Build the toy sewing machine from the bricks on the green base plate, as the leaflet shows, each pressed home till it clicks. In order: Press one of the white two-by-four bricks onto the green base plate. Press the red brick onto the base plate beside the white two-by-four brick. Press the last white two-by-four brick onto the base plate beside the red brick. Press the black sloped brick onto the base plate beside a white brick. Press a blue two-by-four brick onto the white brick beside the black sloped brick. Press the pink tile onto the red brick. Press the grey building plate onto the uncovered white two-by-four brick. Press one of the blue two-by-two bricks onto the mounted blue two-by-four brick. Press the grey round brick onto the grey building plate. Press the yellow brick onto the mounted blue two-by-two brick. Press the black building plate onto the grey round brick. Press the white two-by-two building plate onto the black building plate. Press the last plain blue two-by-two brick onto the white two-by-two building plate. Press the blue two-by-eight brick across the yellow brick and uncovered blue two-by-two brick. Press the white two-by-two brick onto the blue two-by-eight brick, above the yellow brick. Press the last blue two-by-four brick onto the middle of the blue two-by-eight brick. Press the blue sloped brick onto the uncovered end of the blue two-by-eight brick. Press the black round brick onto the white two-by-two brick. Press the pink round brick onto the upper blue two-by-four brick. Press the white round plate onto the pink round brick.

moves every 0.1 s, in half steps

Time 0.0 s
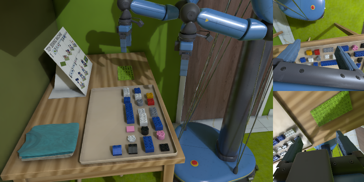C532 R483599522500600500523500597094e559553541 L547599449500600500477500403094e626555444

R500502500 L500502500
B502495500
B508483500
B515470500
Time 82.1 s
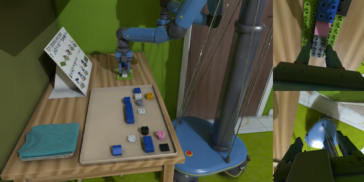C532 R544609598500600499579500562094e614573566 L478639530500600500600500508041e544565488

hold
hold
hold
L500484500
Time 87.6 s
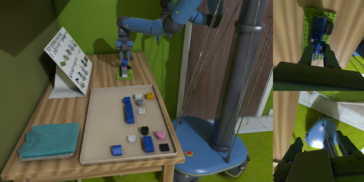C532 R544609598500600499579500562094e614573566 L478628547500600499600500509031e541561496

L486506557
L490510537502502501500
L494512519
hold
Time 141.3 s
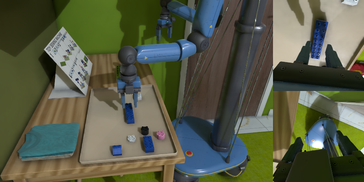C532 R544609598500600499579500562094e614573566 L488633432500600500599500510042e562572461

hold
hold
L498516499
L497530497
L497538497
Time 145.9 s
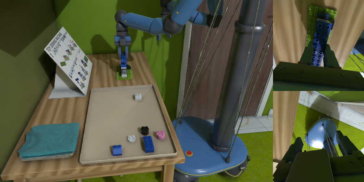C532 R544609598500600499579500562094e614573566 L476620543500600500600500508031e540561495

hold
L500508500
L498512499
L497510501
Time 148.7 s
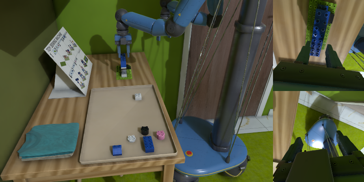C532 R544609598500600499579500562094e614573566 L478616536500600500600500508042e544564490

L525500406
L527508403
L526512405
L525516406
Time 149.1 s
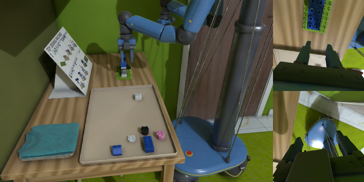C532 R544609598500600499579500562094e614573566 L484617515500600500600500508042e554570479

L525522406
L525526406
L525528408
L525530406500498500500
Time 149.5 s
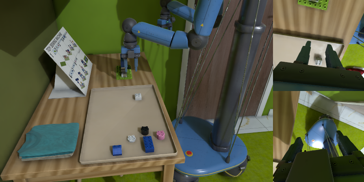C532 R544609598500600499579500562094e614573566 L490622495500600500600500508042e565573471

L525530408
L526530409
L525530413
L519528426
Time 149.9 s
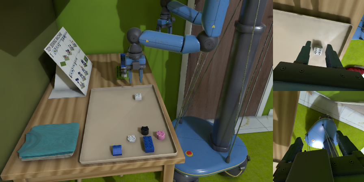C532 R544609598500600499579500562094e614573566 L496628475500600501600500509042e575574467

L514528443
L511526464
L506522481
hold
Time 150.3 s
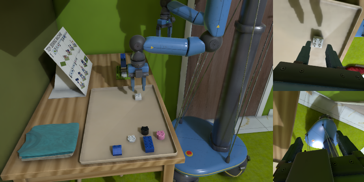C532 R544609598500600499579500562094e614573566 L498633466500600501600500509042e578574467

L499506497
hold
hold
L498516499500498500500
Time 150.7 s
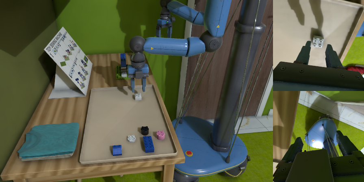C532 R544609598500600499579500562094e614573566 L498634465500600500600500509042e578574467

L494530498
L497536497
L498536499
L500530500
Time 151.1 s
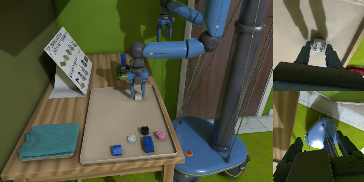C532 R544609598500600499579500562094e614573566 L497641465500600500600500509042e577574467

L500520500
L500512500
hold
hold
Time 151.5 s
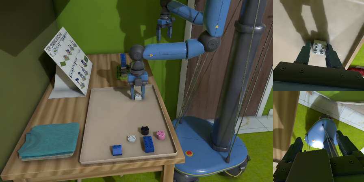C532 R544609598500600499579500562094e614573566 L497643465500600500600500509042e576574467

L500502500499500502460
hold
hold
hold
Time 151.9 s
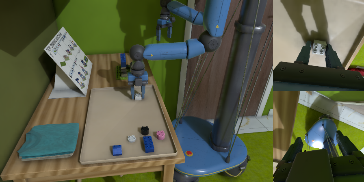C532 R544609598500600499579500562094e614573566 L497643465499600500600501509033e577574467

hold
hold
hold
hold
L500482500
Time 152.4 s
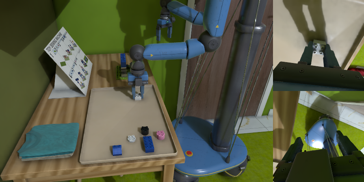C532 R544609598500600499579500562094e614573566 L497642465499600500600501509031e577574467

L501462503
L498444514
L493434532
L484438561
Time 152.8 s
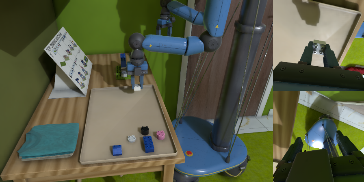C532 R544609598500600499579500562094e614573566 L496629470499600500600501510031e577574467

L480452585
L477462597
L476468601501502498500
L475470603
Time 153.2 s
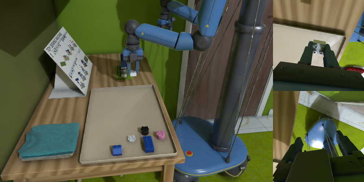C532 R544609598500600499579500562094e614573566 L491620491500600499600500509031e569573469

L475470603
L475472603
L475476603
L475484603
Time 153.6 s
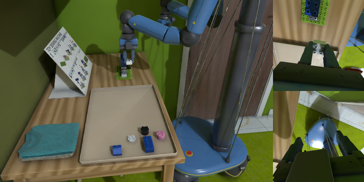C532 R544609598500600499579500562094e614573566 L485614514500600499600500509031e557571477

L474490604
L473496606
L475500607
L478502602
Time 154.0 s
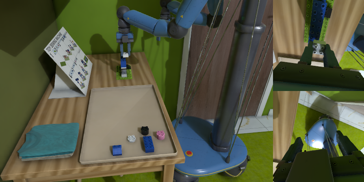C532 R544609598500600499579500562094e614573566 L480613537500600499600500509031e545565489

L476502594
L480504581502502501500
L484506563
L490510539
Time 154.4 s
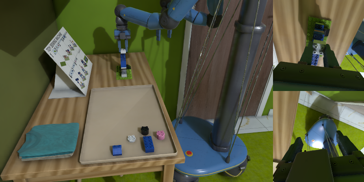C532 R544609598500600499579500562094e614573566 L476614553500600499600500508031e537557501

L496512520
L499508508
hold
hold
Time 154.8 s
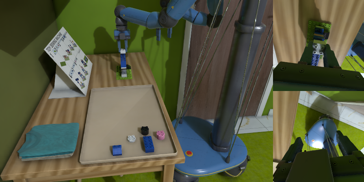C532 R544609598500600499579500562094e614573566 L475615555500600500600500508031e536555503

L498508499
L496512500
L497512501
L499508502
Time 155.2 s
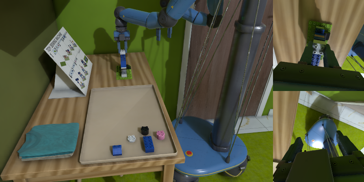C532 R544609598500600499579500562094e614573566 L475617555500600500600500508031e535555503

L500508500
L500508500
L500510500
L500514500
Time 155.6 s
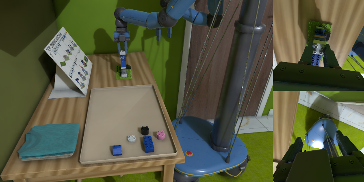C532 R544609598500600499579500562094e614573566 L475617555500600500600500508031e535555503

L500518500
L500520500
L500518500
hold
hold
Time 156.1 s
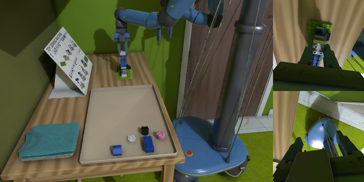C532 R545609598500600499579500562094e614573566 L475618555500600500600500508031e535555503

L500510500
L500504500500500500511
hold
hold
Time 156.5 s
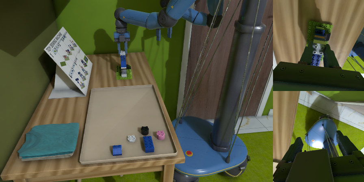C532 R544609598500600499579500562094e614573566 L475618555500600500600500508031e535555503

hold
hold
hold
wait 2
L501482498
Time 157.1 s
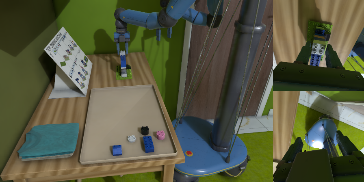C532 R544609598500600499579500562094e614573566 L475618555500600500600500508042e535555503

L502466490
L506468461
L513480429
L517492407
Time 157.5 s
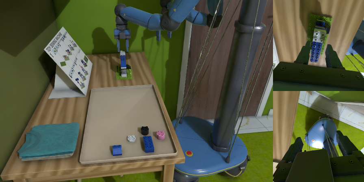C532 R544609598500600499579500562094e614573566 L476612547500600500600500508042e539560497

L518500394
L519504391
L521504391
L520506393498498499500
